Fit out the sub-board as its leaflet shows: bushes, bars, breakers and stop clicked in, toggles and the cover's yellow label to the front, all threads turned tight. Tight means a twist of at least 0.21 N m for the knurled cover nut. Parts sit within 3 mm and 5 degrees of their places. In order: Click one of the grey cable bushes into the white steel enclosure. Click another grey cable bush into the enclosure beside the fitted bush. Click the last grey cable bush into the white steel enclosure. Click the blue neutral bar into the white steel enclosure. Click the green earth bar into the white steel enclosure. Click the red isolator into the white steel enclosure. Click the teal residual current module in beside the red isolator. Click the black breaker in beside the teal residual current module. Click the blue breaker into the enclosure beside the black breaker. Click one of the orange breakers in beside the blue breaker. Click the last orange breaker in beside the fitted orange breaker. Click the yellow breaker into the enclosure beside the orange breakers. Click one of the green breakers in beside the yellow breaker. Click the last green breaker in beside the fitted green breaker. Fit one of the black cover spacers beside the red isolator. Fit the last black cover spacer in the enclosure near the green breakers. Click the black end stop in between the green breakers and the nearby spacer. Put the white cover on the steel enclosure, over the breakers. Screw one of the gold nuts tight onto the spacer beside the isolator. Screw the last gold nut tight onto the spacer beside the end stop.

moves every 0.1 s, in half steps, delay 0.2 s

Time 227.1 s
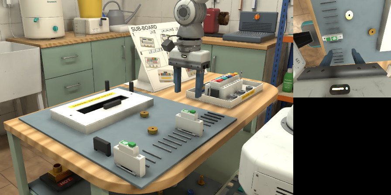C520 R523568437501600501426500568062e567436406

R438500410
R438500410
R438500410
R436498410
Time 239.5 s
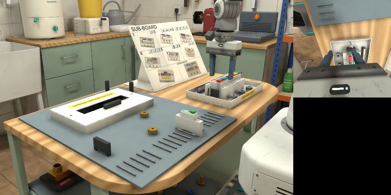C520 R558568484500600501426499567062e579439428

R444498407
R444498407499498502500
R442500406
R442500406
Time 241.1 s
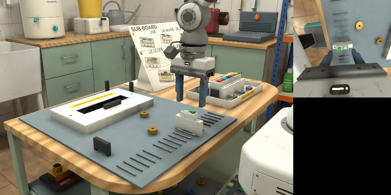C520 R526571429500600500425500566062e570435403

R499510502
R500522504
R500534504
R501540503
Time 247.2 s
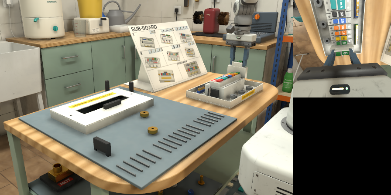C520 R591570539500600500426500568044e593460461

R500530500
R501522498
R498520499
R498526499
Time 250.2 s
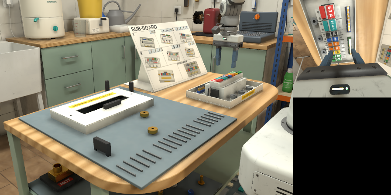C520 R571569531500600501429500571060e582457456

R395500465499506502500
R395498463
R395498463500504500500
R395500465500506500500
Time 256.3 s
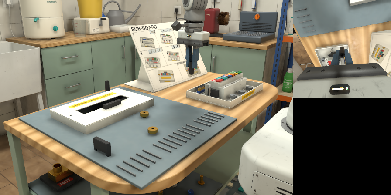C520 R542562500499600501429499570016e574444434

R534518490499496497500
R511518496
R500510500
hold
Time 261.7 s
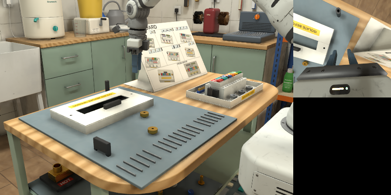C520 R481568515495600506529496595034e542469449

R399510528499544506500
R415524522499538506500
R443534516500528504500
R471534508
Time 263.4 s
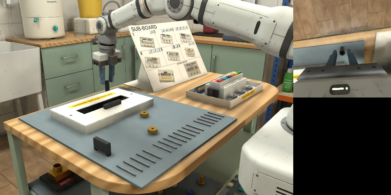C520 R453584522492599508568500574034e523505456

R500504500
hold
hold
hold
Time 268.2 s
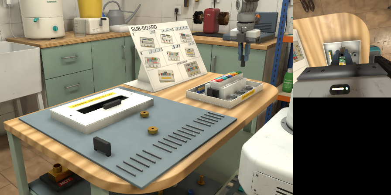C520 R598565545507599508574500433016e594461461

hold
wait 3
R498508504
R496518507
R497524505
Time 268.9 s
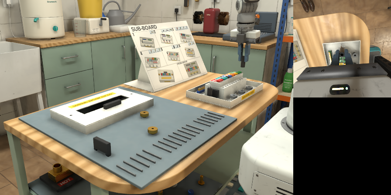C520 R598565545507599508574500433016e594460461

R499524502
R500522500
R500526500
R500538500
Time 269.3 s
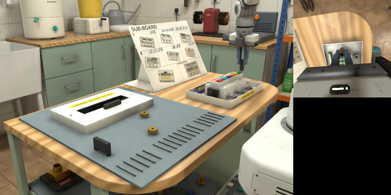C520 R598570546507599508574500433016e594463463

R498548499
R498552499
R500550500
R500538500
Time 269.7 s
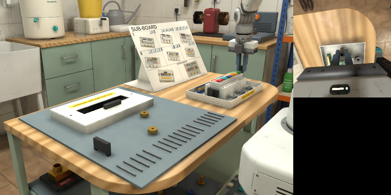C520 R598579546507599508574500433016e594467467

R498524499
R498510499
hold
hold
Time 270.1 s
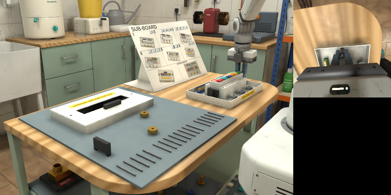C520 R598586546507599508574500433016e594470469

R498504499500500500540
R498504499500500500540
R500504500499500502540
R502500501500500500540
R502498501500500500533
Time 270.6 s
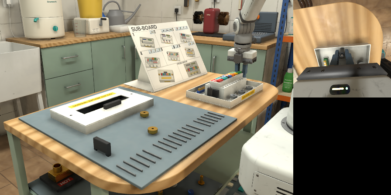C520 R598586546507599509574500433024e594470469

R498498499
hold
hold
hold
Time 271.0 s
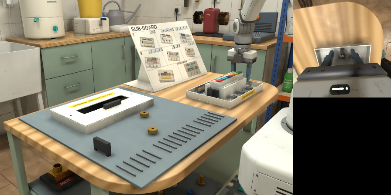C520 R598586546507599508574501433060e594470469

hold
R500492500
R500480500
R500458500
R497434496
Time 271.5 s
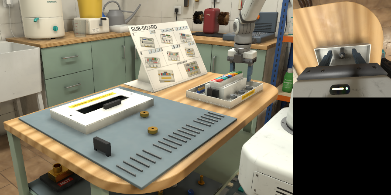C520 R598585546507599508574501433066e594469468

R484426483
R463434461
R446454442497500501500
R434478427
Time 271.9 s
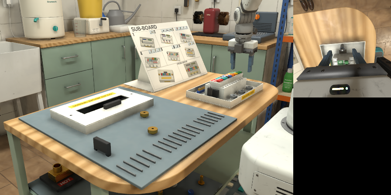C520 R595572543507599509574501433066e592460461

R427494418
R423500417497500501500
R425500418
R426500420
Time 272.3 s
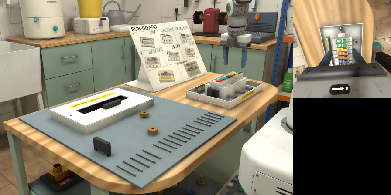C520 R583568530506600508574501433066e587453452

R425498418499498502500
R423498417498498504500
R425500418496500503500
R424500419
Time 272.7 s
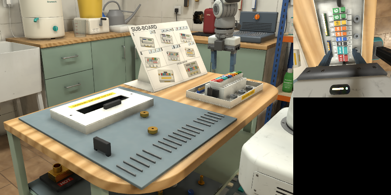C520 R565568509506600507575500434066e579445439

R425500418
R425500418496500503500
R425500418
R424500419
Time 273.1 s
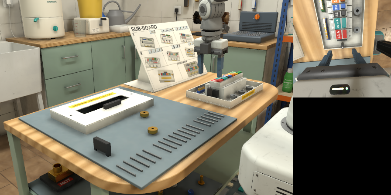C520 R551568494505600506575500433066e574443432

R422498418499498502500
R423500417
R425500418496498503500
R424500419
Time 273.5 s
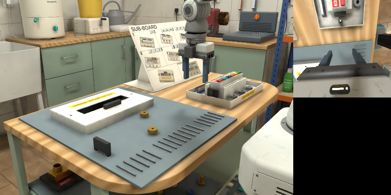C520 R533568474504600505575500434066e567440422

R422500418
R423500417
R423500417496500503500
R422500418
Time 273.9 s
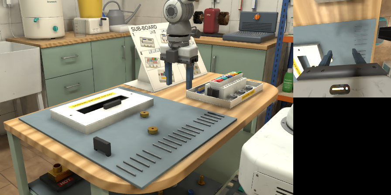C520 R517568456503600504576500434066e561440415

R422500418
R422500418498500504500
R423500417
R422500418
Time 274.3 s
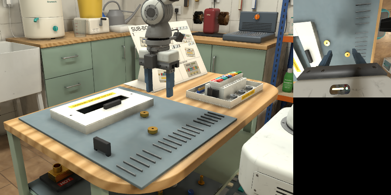C520 R503568440503600503576500434066e556440410

R422502418497498501500
R422502418496498503500
R423502417
R424502419
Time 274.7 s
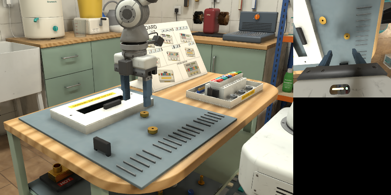C520 R485568420502600502576500435066e545444402

R434518431497500501500
R452540449
R471548470
R487542487499500502500
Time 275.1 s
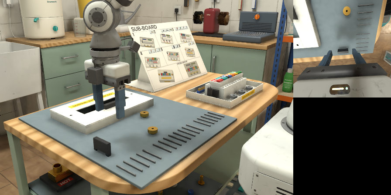C520 R472570405501600501576500435066e538448397

R497526496
hold
R500502500
hold
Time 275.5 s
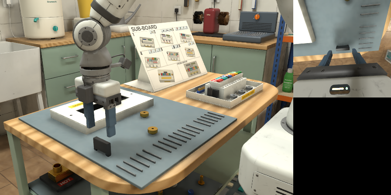C520 R468578401501600500576500435066e531453395

hold
hold
R502510501
R504524502499500502500
R504536500
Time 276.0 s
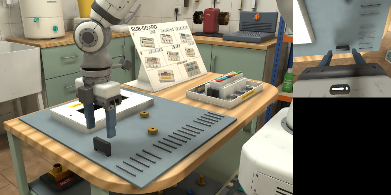C520 R468578401500600500576500435066e531453395

R504540500
R503536499
R500526500
R500512500
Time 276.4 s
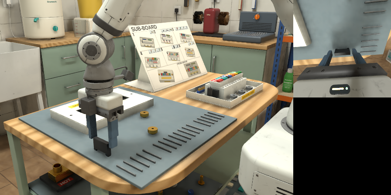C520 R469587401500600500576500435066e526457396

hold
hold
hold
R500500500500498500460
R500500500500498500460
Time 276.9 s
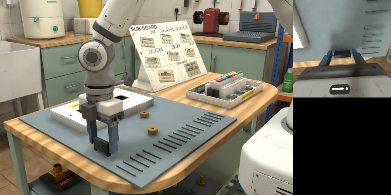C520 R469589401500600500576500435066e526457396

R500500500500500500460
R500500500500500500460
R500500500500500500460
R500500500500500500490
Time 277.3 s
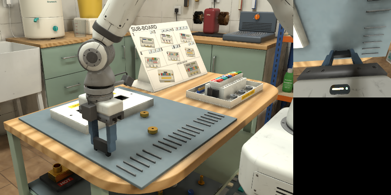C520 R469589401500600500576500436051e525457396

R500492500500500500490
R500480500500500500490
R500460500
R500438500
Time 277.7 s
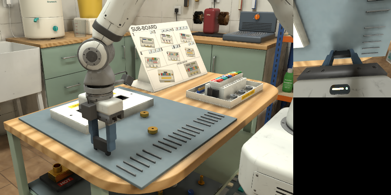C520 R469587401500600500577500436051e527456396

R504420504
R512414513
R528426530
R547450553
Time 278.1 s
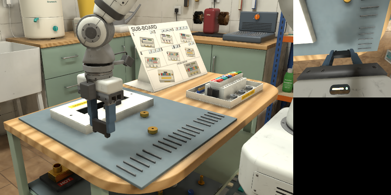C520 R470571403499600500577501436051e536449396

R563474570
R570490578501502498500
R574498580
R574500580
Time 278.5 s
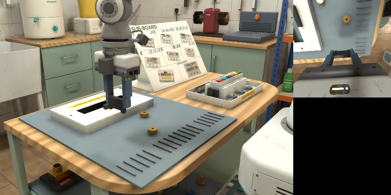C520 R482564416499600500576500435051e548443401

R573500582
R573500582
R573500582
R576500581
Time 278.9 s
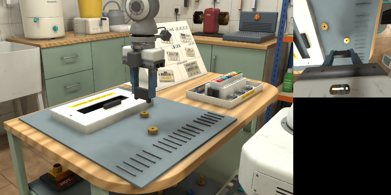C520 R497564434499600500576500435051e556440407

R576500581500502500500
R573500582
R573500582
R573500582
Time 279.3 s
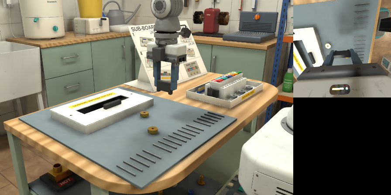C520 R513564451499600499575500434051e563438413

R573500582
R573500582
R575500582
R575500582
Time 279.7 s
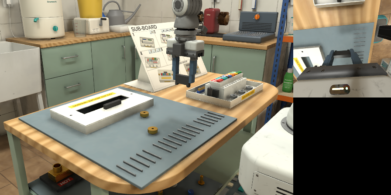C520 R527564466499600499575500434051e568438418

R575500582
R572500583
R573502582501502498500
R575500582
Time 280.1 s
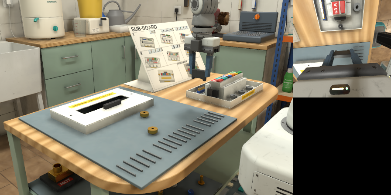C520 R545564486499600500575500434051e574440428

R575500582
R573500582
R573502582
R573502582
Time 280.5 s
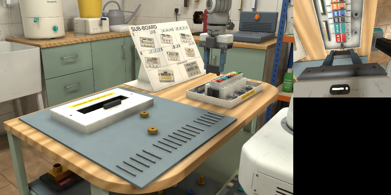C520 R558564501499600499575500434051e578443435

R573500582
R573500582
R573500582
R574500580
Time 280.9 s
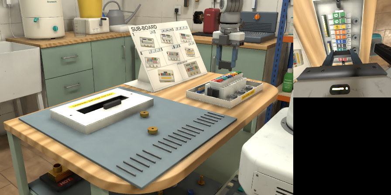C520 R576564521499600500575500434051e586450448

R570502575501502498500
R563504570
R547510553
R526518529502500501500
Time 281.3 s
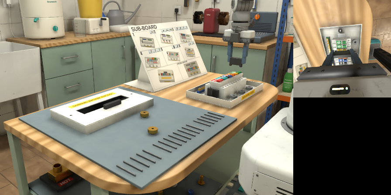C520 R591565538500600500574500433051e593459459

R509516509
R502508501
hold
hold
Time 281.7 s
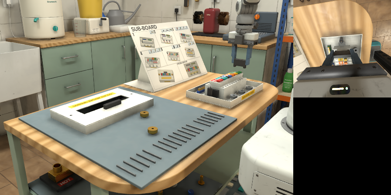C520 R594568541500600500574500433051e594462462

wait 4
R499508502
R497520501
R497536501
R498548499
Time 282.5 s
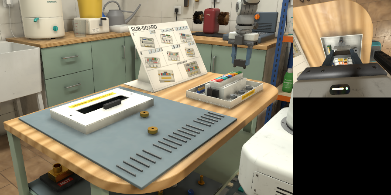C520 R594568541500600500574501433051e594462462

R500556500
R500556500
R500550500
R500540500
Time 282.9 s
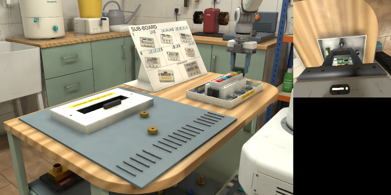C520 R594578542500600500574500433051e594466466

R501528498
R501520498
R500518500
R500518500
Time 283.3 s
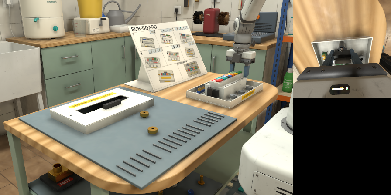C520 R594587542500600500574500433051e594471470

R500522500
R500528500
R498528499
hold
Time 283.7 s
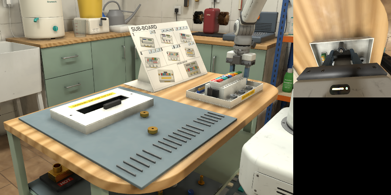C520 R594588542499600501574501433051e594472470

hold
R498520499
R498512499
R498502499
R498496499
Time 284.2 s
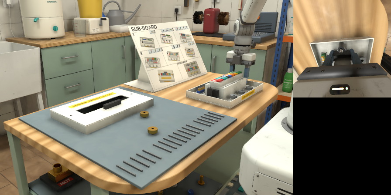C520 R594588542500600501574501433051e594472470

R498494499
hold
hold
R498494499500500500513
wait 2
